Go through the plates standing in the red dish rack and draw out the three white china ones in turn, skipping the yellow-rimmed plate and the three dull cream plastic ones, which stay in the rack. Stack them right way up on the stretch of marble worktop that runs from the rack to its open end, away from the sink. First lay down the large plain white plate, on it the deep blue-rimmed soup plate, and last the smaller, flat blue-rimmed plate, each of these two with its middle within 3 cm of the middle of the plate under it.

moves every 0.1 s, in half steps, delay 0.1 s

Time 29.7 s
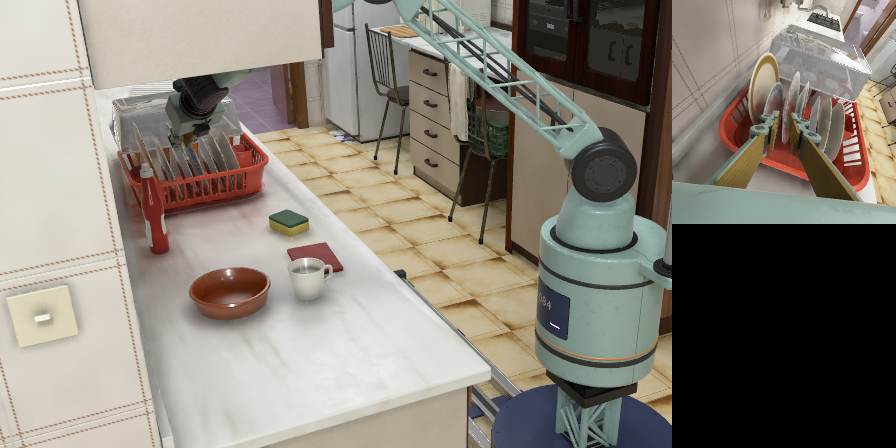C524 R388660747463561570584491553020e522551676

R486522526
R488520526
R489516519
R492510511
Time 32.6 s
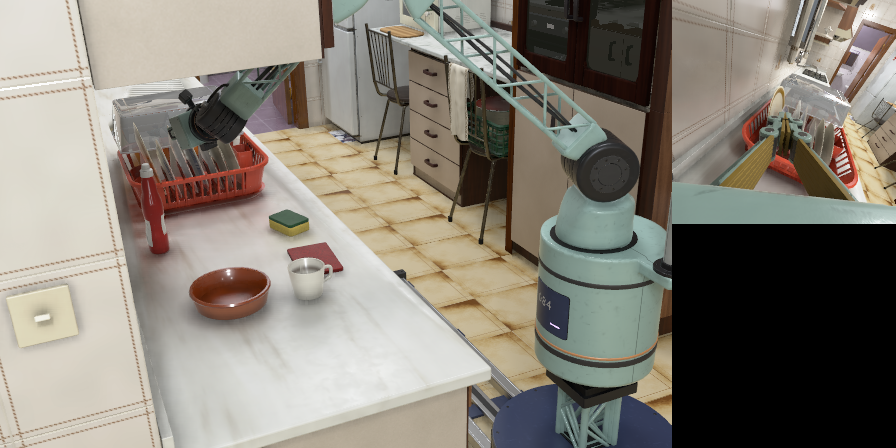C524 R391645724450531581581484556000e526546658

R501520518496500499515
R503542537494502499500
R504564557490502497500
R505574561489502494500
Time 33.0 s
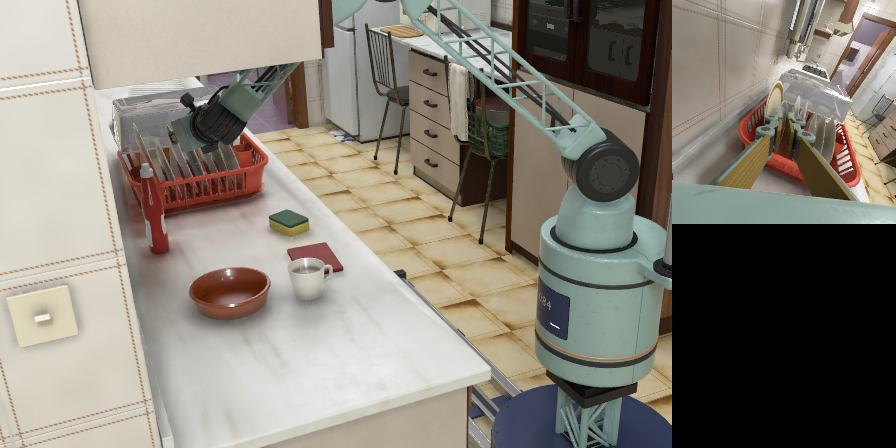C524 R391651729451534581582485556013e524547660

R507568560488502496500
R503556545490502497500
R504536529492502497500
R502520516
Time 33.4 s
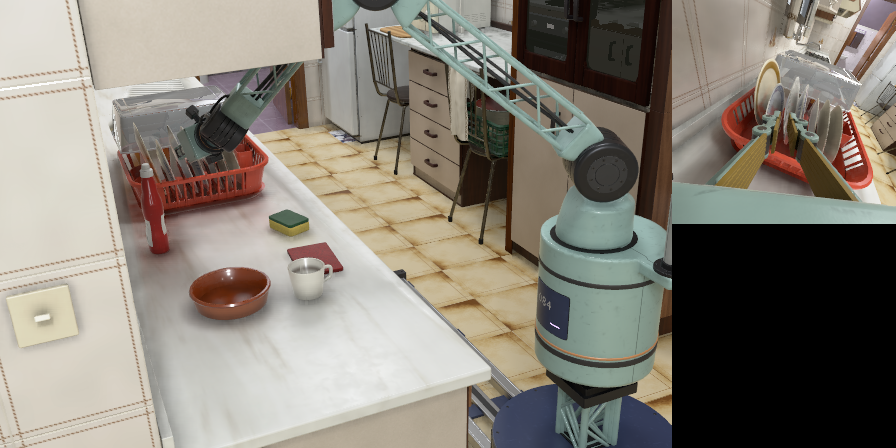C524 R392665740454541579582486555015e520552668

R503504509
hold
R500500500
hold
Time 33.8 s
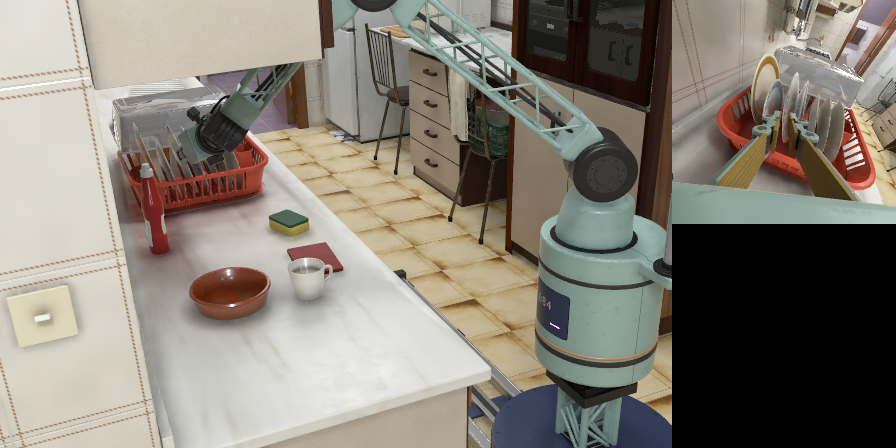C524 R392666742454542579582487555015e519553669

R498502502
R496508512
R492514525500498500500
R487518532
R485518532500498502500
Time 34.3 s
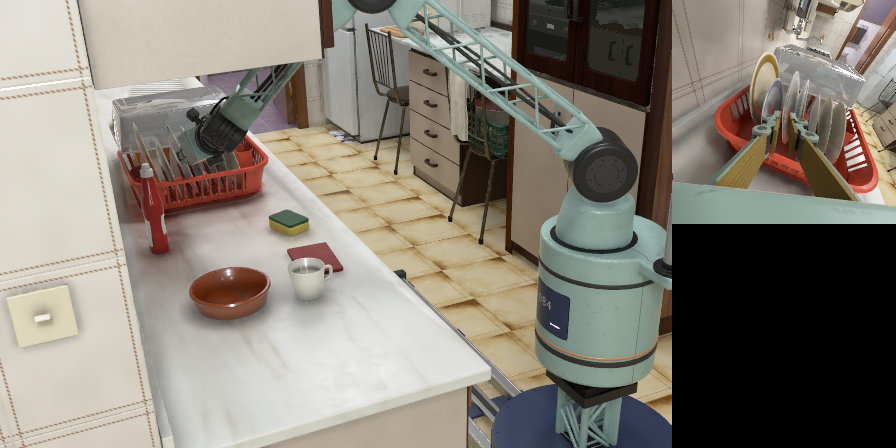C524 R391668744454542578582486555015e518555671

R484518528
R486514528
R487510518
R492508511
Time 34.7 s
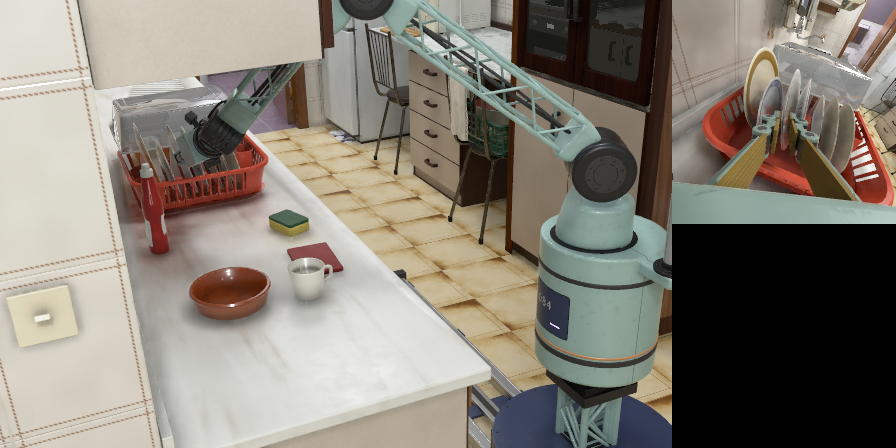C524 R388671751454542578582487556015e515558675

hold
hold
hold
R500500500500500500485
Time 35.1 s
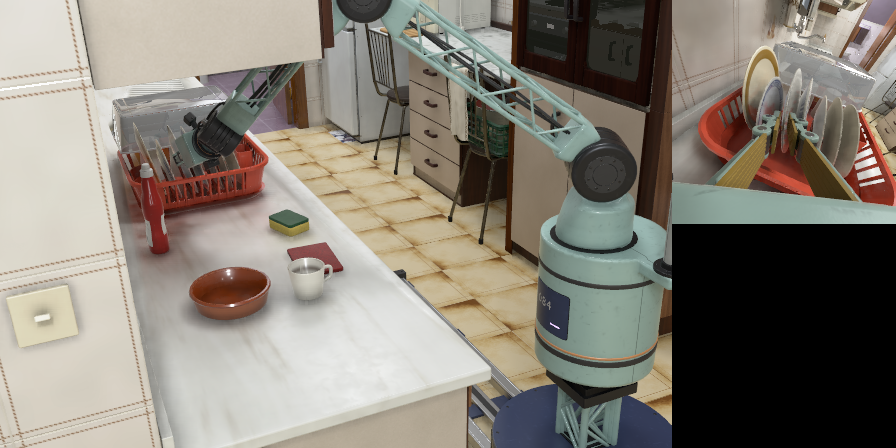C524 R387672752453542578582487556015e515560676

hold
hold
hold
hold
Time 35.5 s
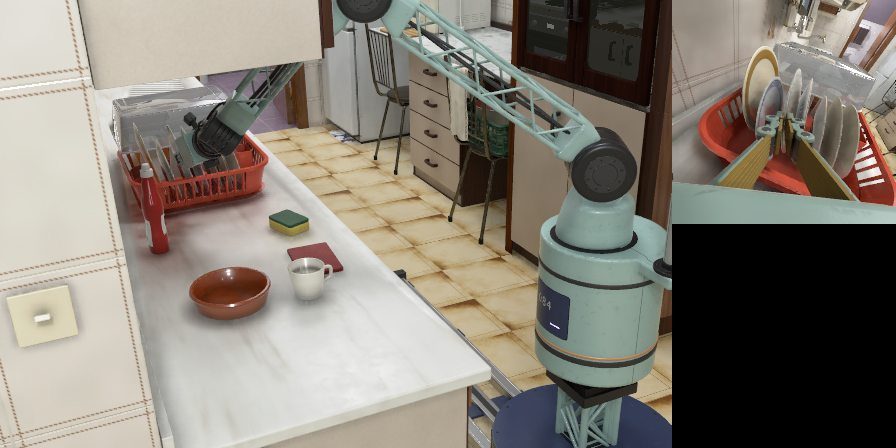C524 R387672752453542578582487556003e515560676

R500500500
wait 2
R499482492
R498462484504498503500
R496440475508498503500
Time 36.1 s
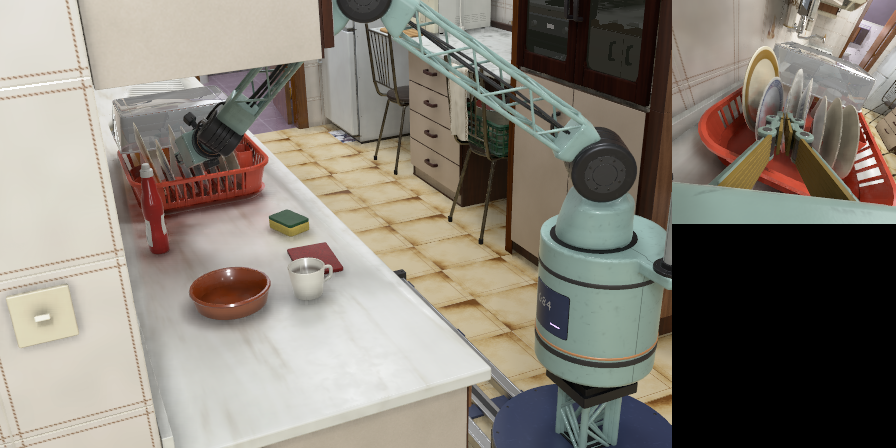C524 R387672752454542578582487556002e515559676

R494432473511498506500
R493420465513498506500
R497414455515496506500
R508428434515498506500
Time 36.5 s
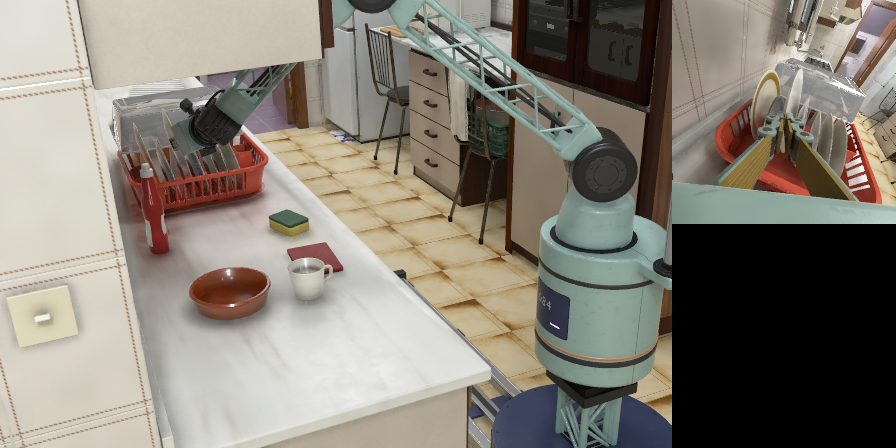C524 R386657746451536579581486557002e519553671

R521450416517498507500
R532480406518498505500
R541500401516498504500
R545512400514498500500
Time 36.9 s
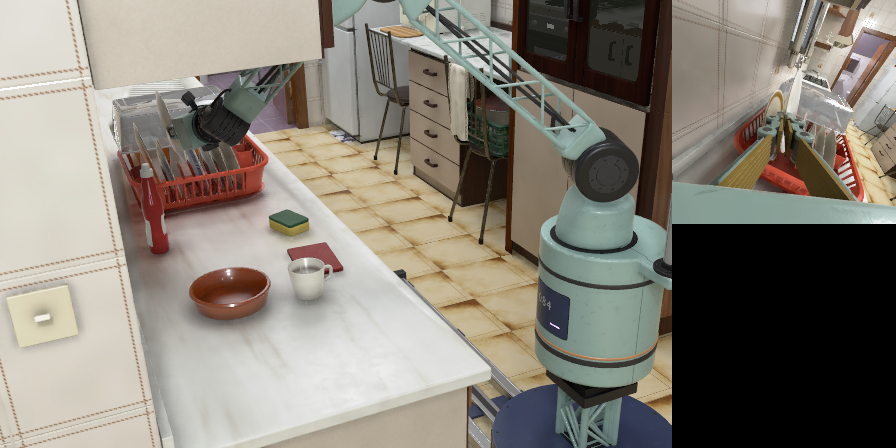C524 R390646729447526581580483558002e524547661

R547516400513496494500
R549518400512496488500
R551518403513494484500
R553518403513492482500
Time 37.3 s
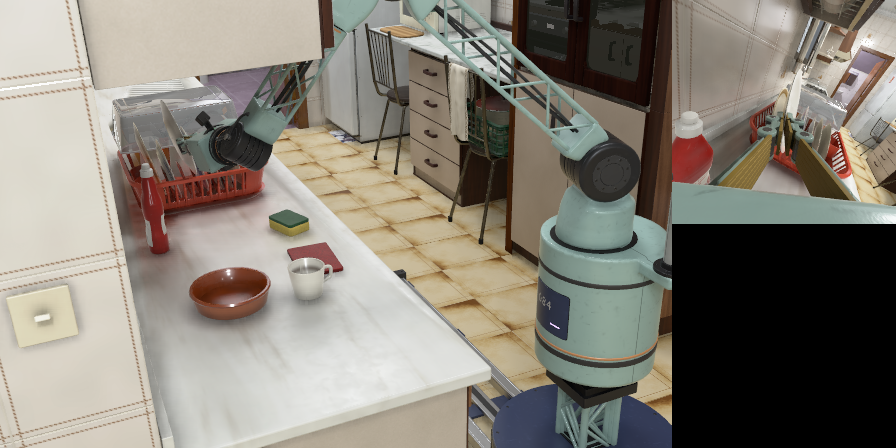C524 R400649707444520580576475560002e527545648

R555518405515492482500
R553518403515492482500
R553520403513492482500
R555518403513492482500
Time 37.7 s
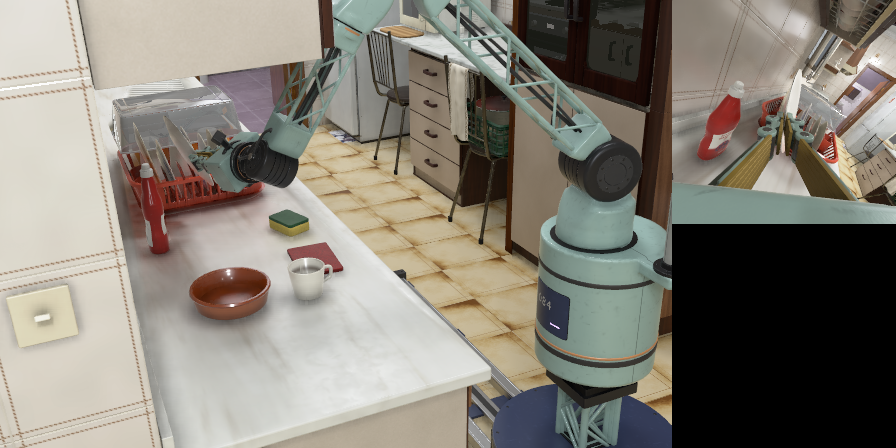C524 R412653686440520577567460562002e532542636

R553518403515492482500
R553518403515492482500
R553520403513490482500
R553520405513490482500
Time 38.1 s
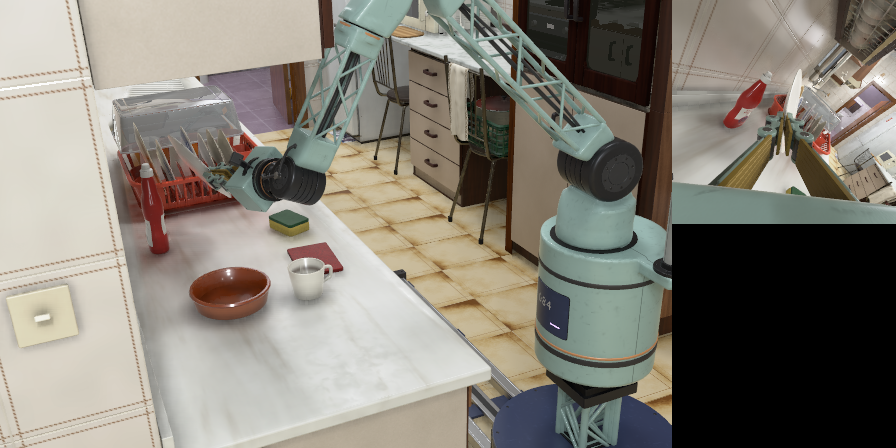C524 R424657665437521575556445562002e538541624

R553520403515490482500
R553520403515492482500
R553518403515492484500
R553518403513490484500
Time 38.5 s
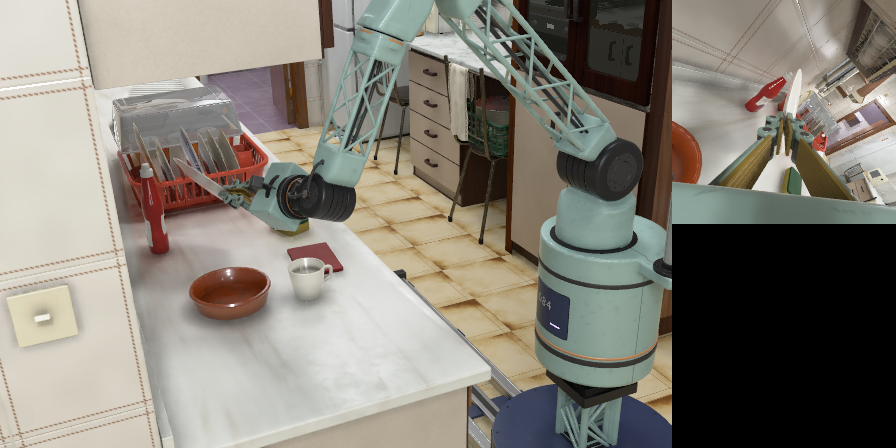C524 R435661644434522572543433560002e544540611

R553520403513490482500
R553520403515490482500
R553520403515490482500
R555520401515490484500
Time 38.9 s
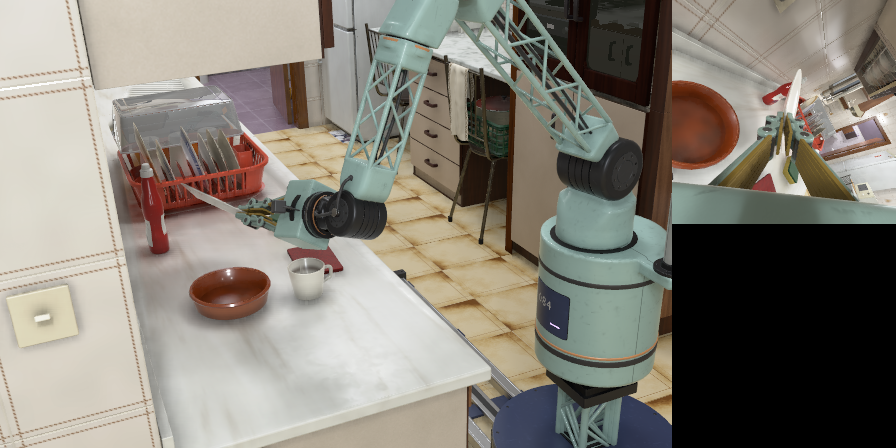C524 R447665624432525569529423556002e551540598

R553518401513488484500
R551520403513488482500
R553518405513490482500
R553518403515490482500
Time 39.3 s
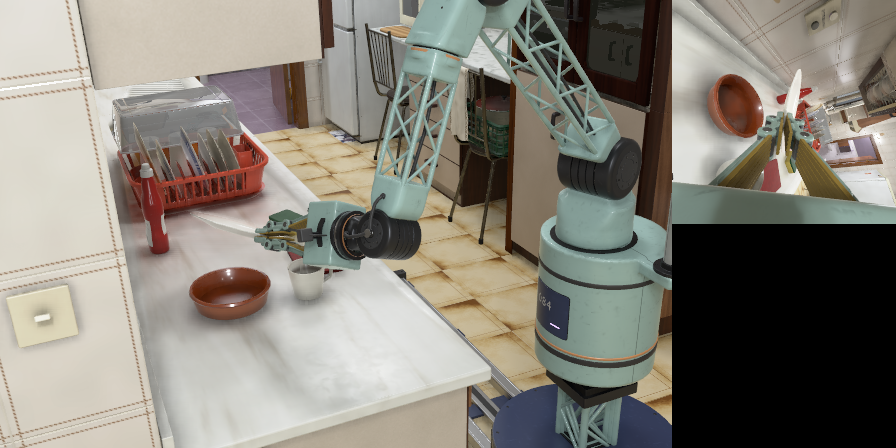C524 R458669602429528565514415551002e559542585

R555518403515490484500
R555520401513488484500
R553520401513488484500
R553520403515488482500
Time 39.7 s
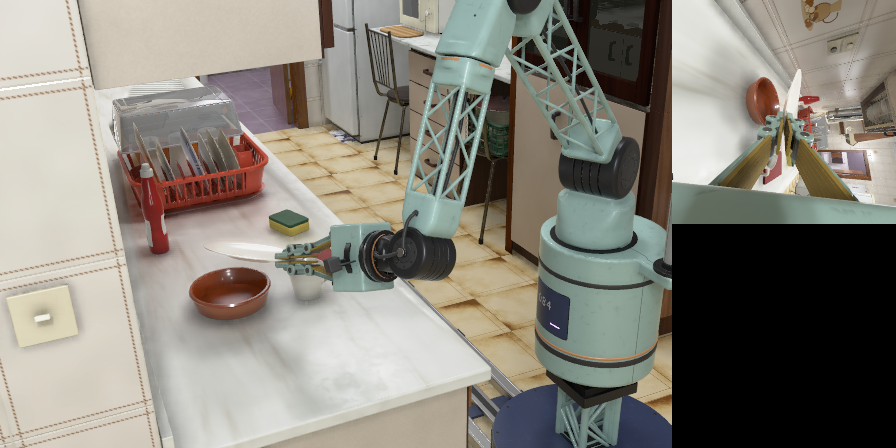C524 R470673581429531563498410543002e568544573

R553520401515488482500
R553518401513488484500
R553520403513488484500
R550528406513488484500
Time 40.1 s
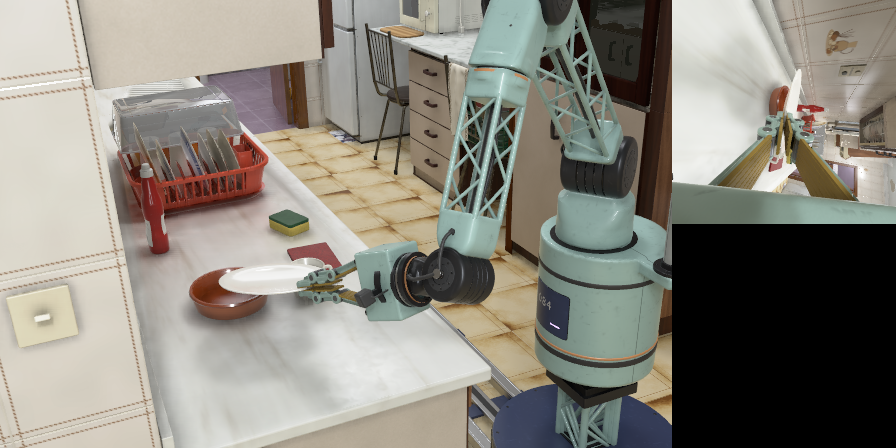C524 R482676560428535560483407533002e577547562

R547536416512488486500
R530550446
R511560477502496498500
R501550496
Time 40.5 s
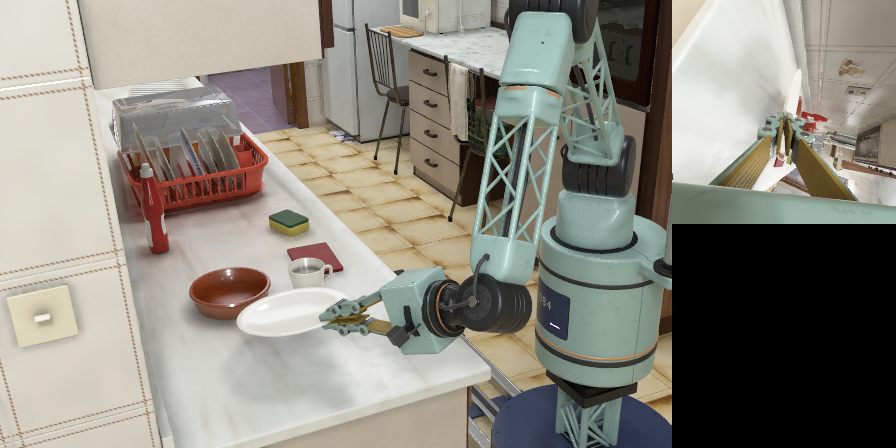C524 R492684543428538558471407524002e583554552

R502528500
R502510500
hold
R500500500502500500500
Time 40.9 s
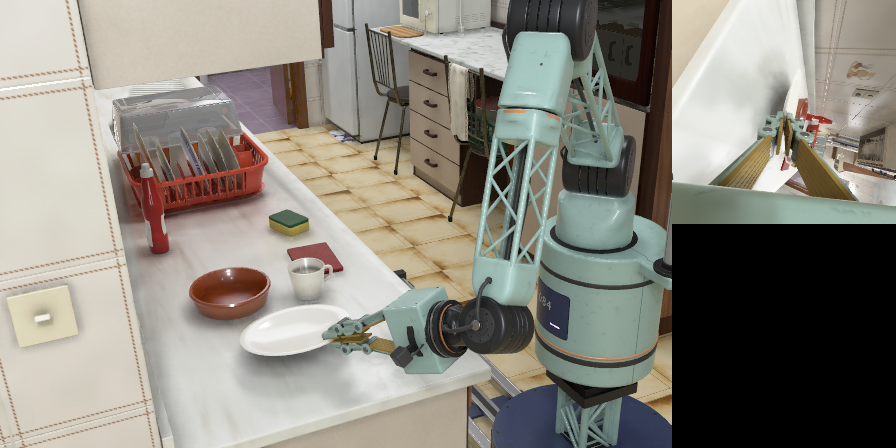C524 R492691543428538558471407524002e582558549

hold
R500502500
R500512500
R498524498501500504500
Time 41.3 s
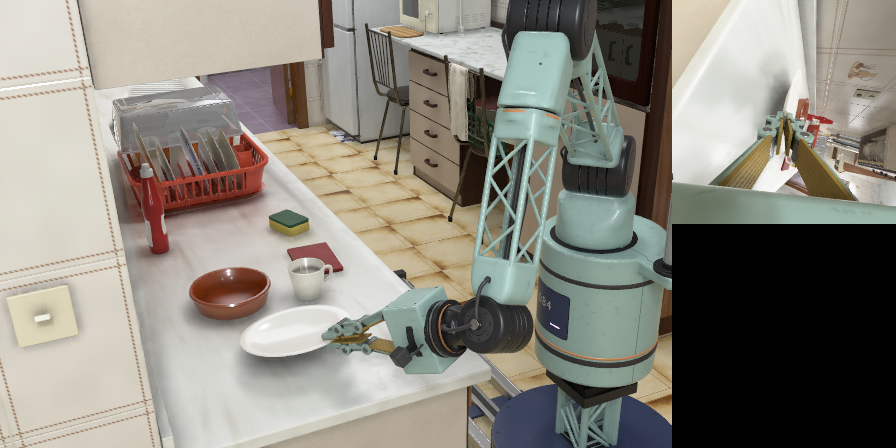C524 R492691543428538558470408524002e582558549

R498530498
R498530498504500503500
R498524498
R498518498
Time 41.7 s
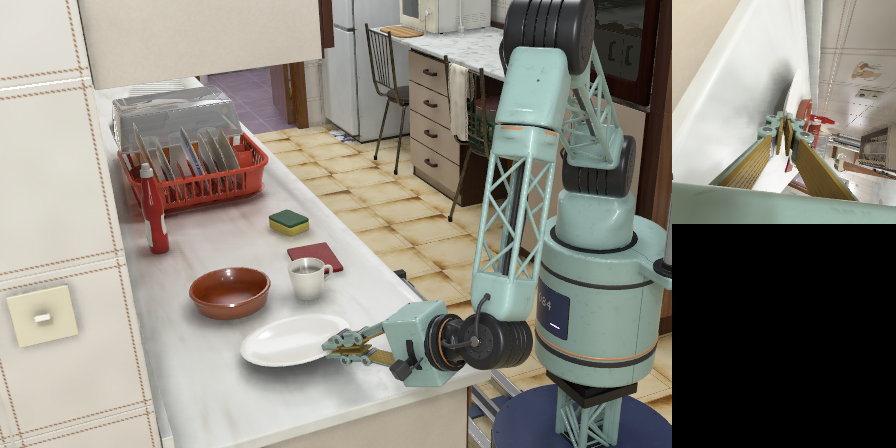C524 R491697543428537558471407523002e580564545

R500508498
R500504500498498500500
R500500500
hold
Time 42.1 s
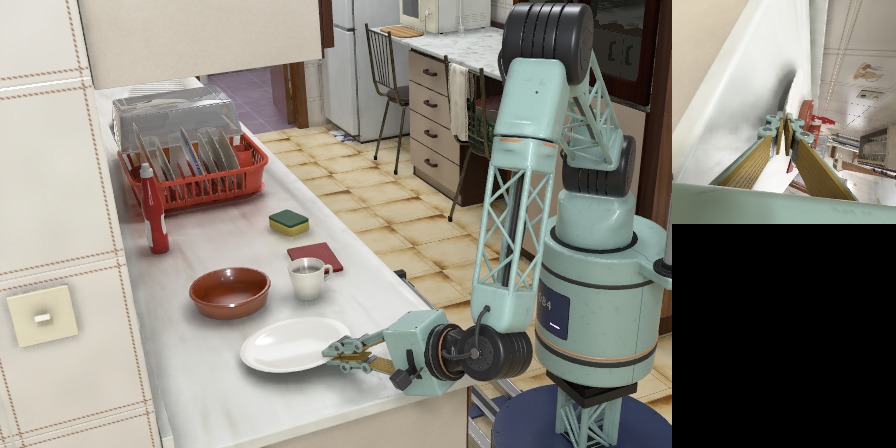C524 R491700542427536558472407523002e579566543

R500500500498500498510
hold
hold
R500500500
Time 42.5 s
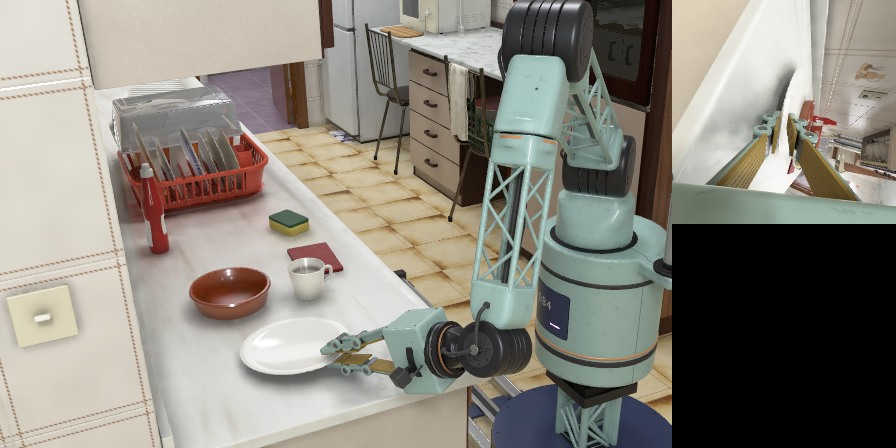C524 R491700542428537558471407523016e579565544

R502500498
R509498491497500495500
R519498485492500489500
R523496481488500484500
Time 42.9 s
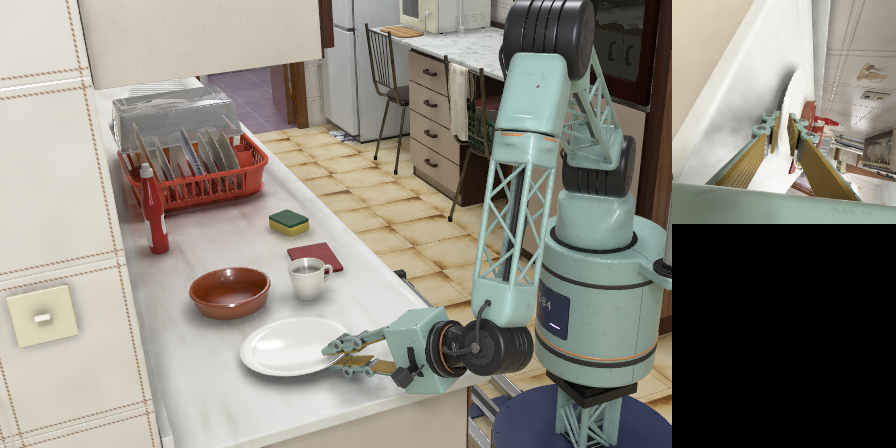C524 R492700541428540557469408525016e580565544

R525498480486500484500
R528496478488500486500
R528494478491500491500
R521494483
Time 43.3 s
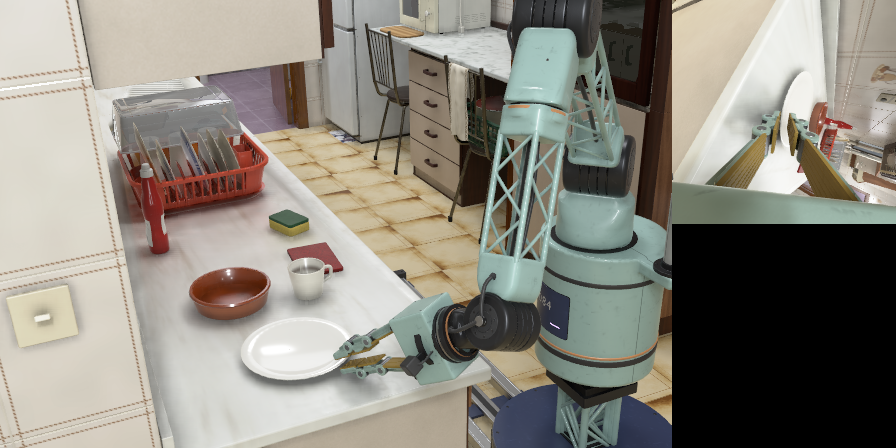C524 R498699537433551553460414532016e584557548

R514494490
hold
R500498498
hold
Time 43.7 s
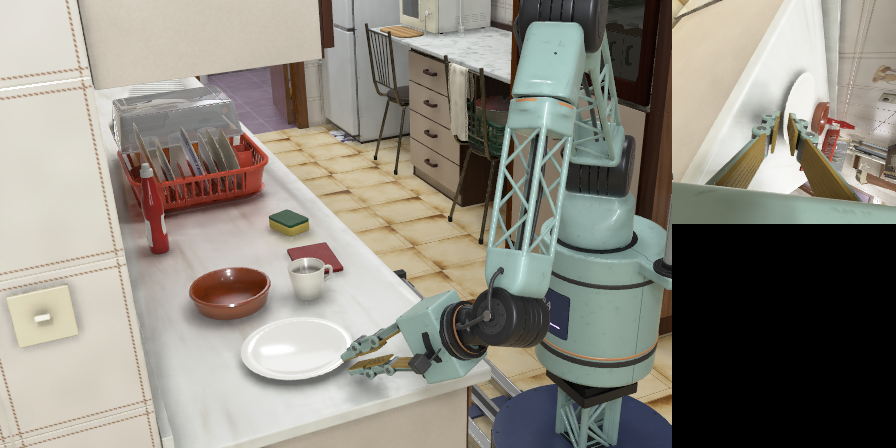C524 R501698535433553553459415533016e586556549

R500500500
R500496500
R500474500495506503500
R500446502489512508504
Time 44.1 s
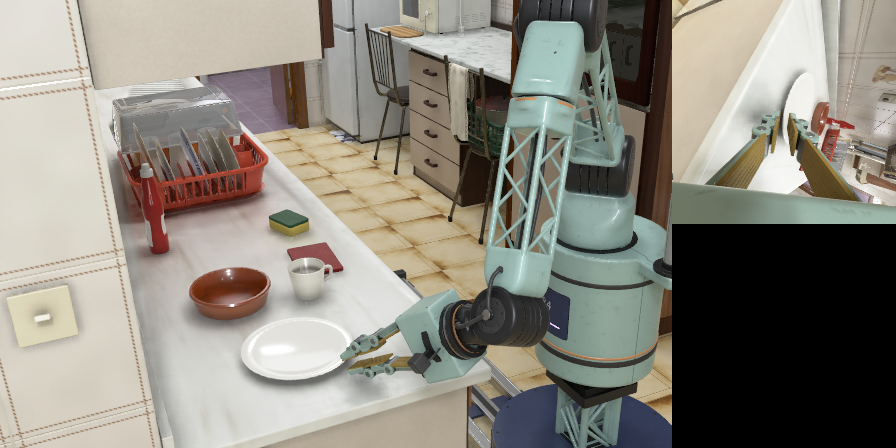C524 R501697535434553553459415533016e586555549

R494424515484518514500
R485418532483522518500
R470440562483522516500
R459468587488518514500
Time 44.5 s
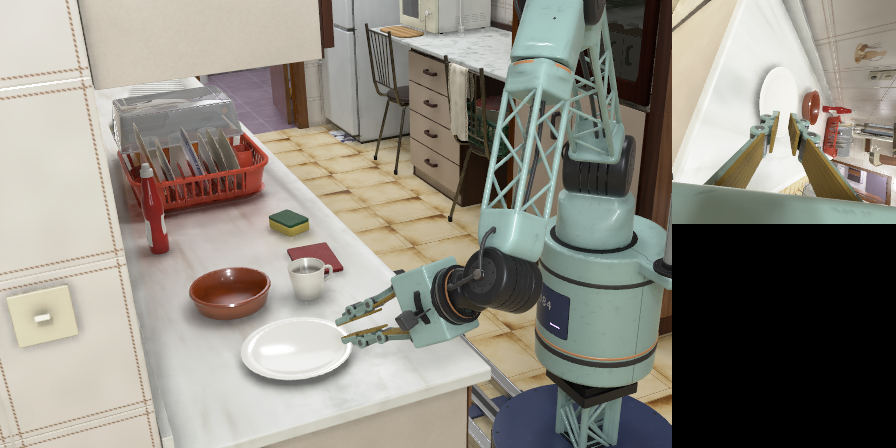C524 R498682539435553555473417549020e588547557

R453484600490516513500
R455490598490514511500
R453490600490514511500
R453492600490514511500
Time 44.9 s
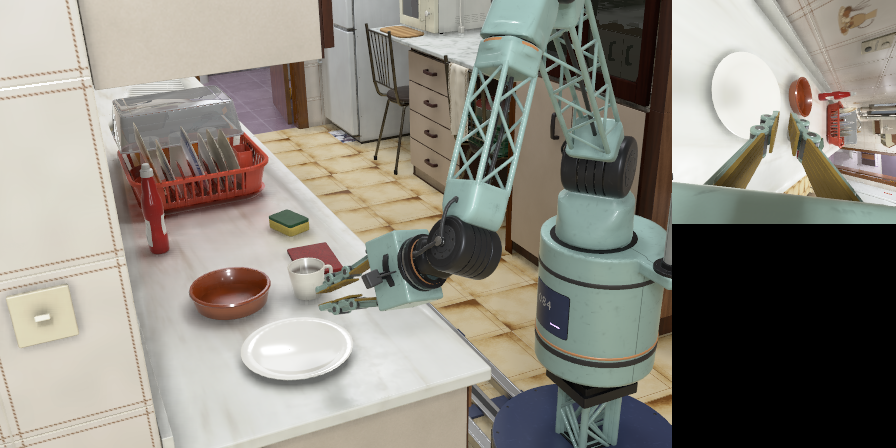C524 R488678560437553558487420559020e582540569

R453490598490514513500
R455488600490514513500
R455492600490514511500
R453490600490514511500
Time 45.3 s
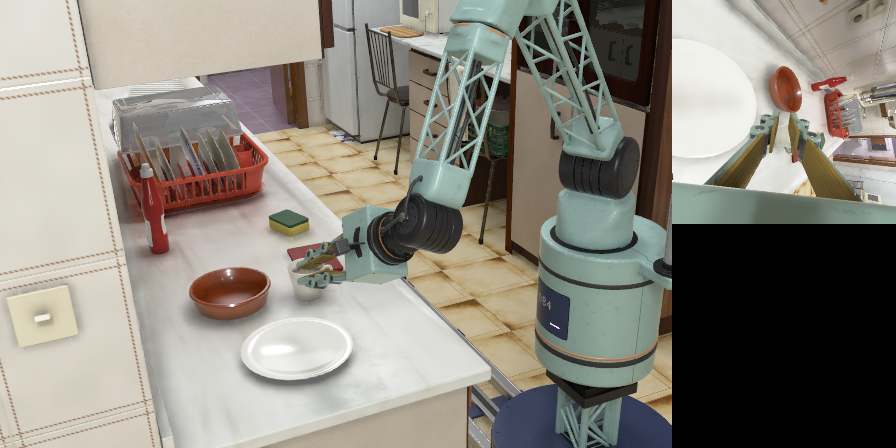C524 R478676582439552559499425566020e575535581

R453490598490514511500
R455490600490514511500
R455490600490514511500
R455490598488514512500
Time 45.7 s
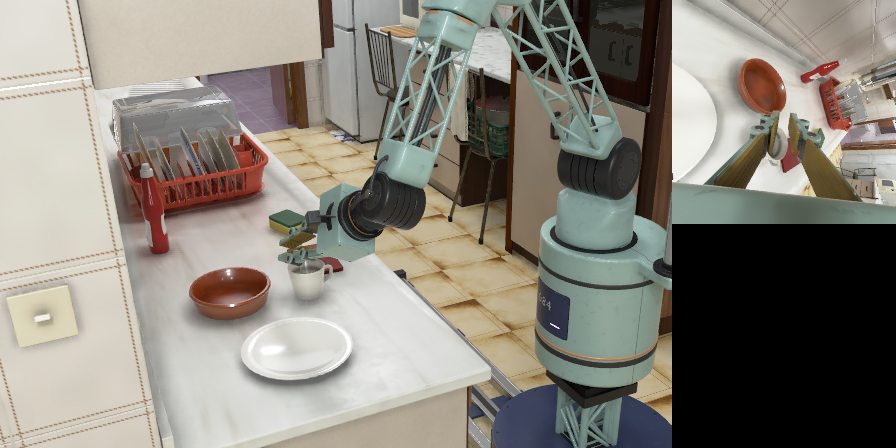C524 R468674604442553562512431571020e568532593

R453490598490514513500
R453490600490512511500
R453490600490512511500
R453490600490514513500
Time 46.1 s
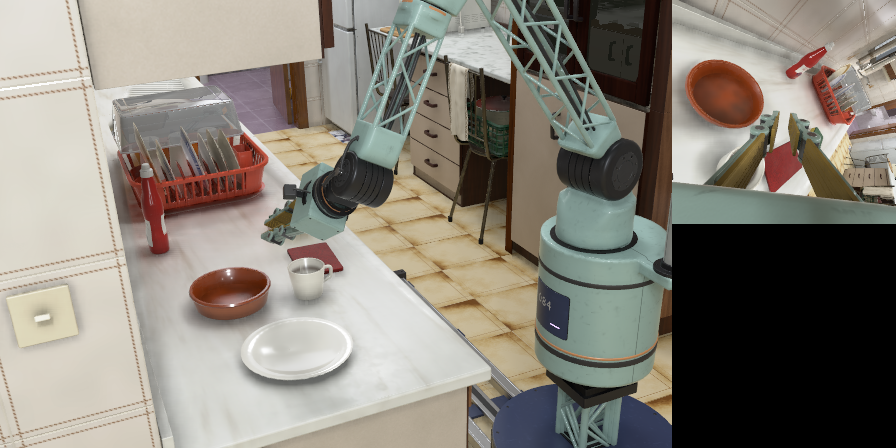C524 R458672625444554563525438575020e562529606

R453490598490514513500
R453490598490512513500
R453488598490512513500
R453492598490512513500
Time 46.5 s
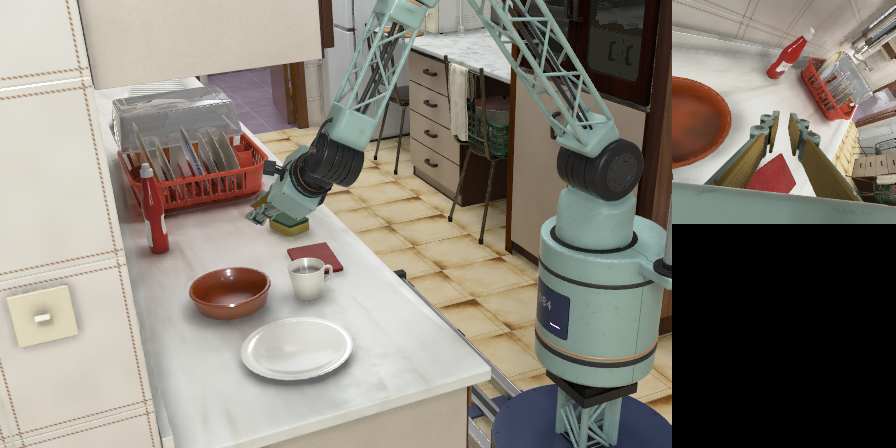C524 R448670646446555564537447576020e556528619

R453492600490512513500
R453490600488512512500
R453490598490512511500
R453490598490512511500
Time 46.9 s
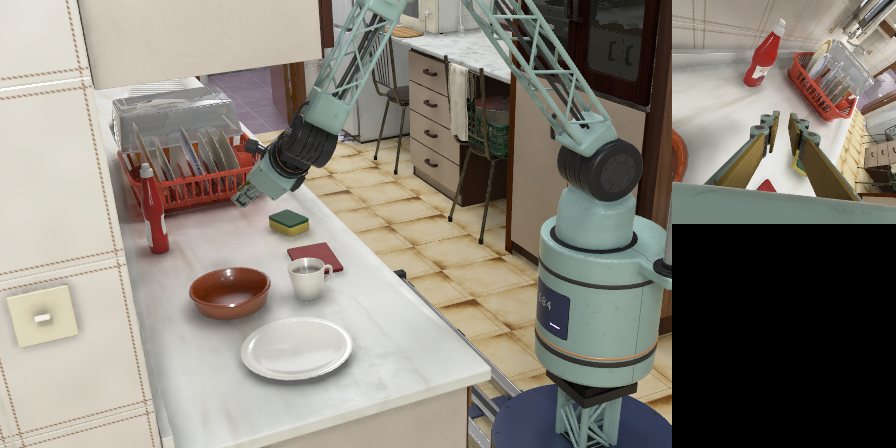C524 R437668668449556565549458576020e552528632

R453492598490512513500
R453488600490512513500
R451490600490512513500
R453490600490512513500
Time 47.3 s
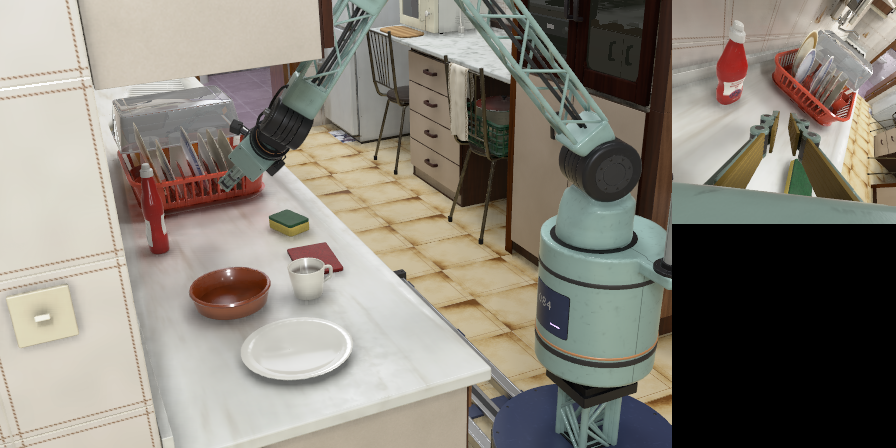C524 R427666689451558565560468574020e547529645

R453490598490512513500
R453490598490512513500
R451492598490512513500
R451490600490512515500
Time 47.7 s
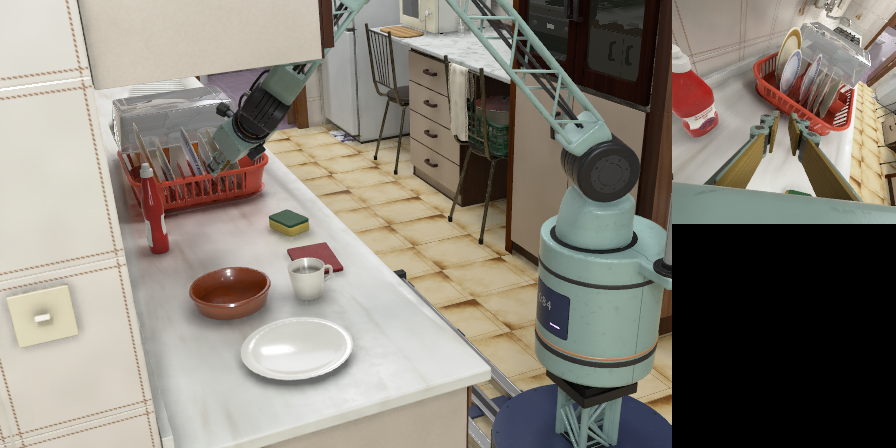C524 R417664711454560565569479569020e542531656

R453488600490512515500
R453490600492510513500
R453492598492510513500
R454492592492510513500
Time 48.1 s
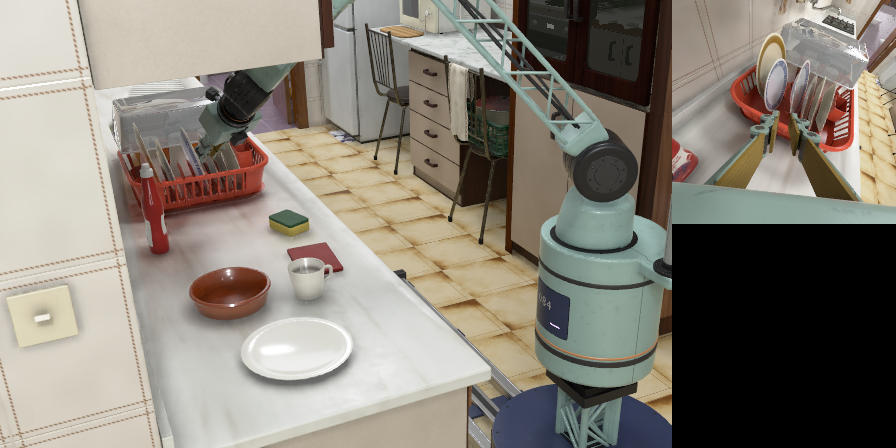C524 R407662732455562565577490563020e537535668

R462492577495506509500
R467498558499502506500
R478498537
R487500518
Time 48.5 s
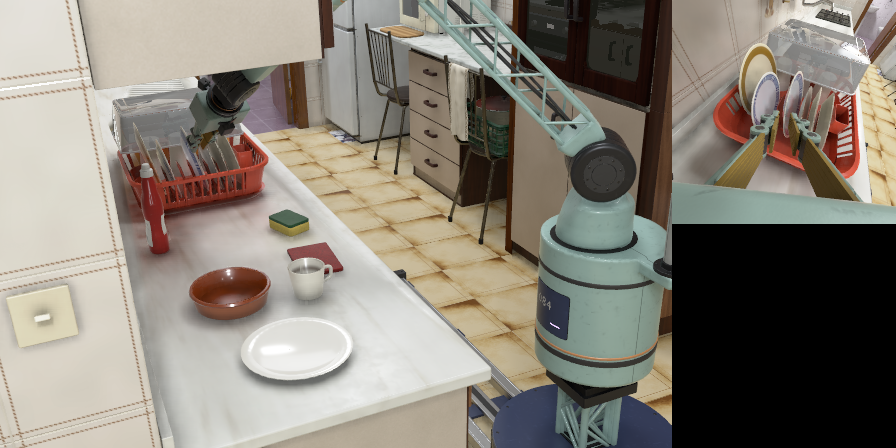C524 R399660747456562564581497559020e533540677

hold
R498500502
hold
hold
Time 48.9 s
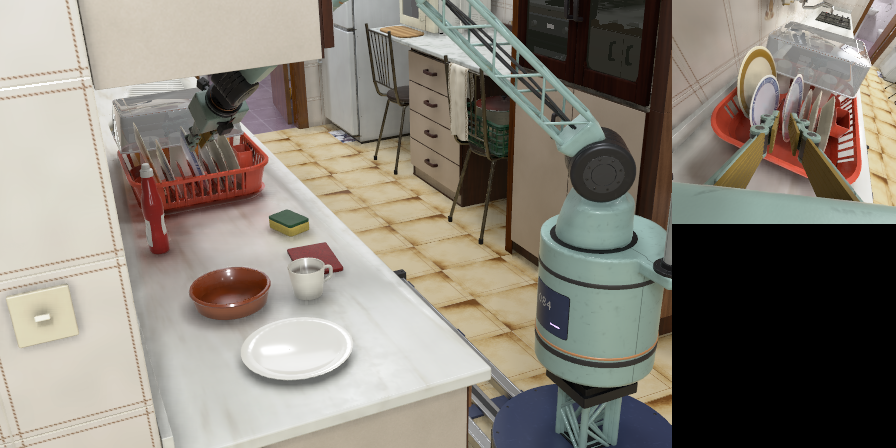C524 R398660749455561565580497559020e532541679

R490512511500500500500
R482524524
R477534533
R479528531
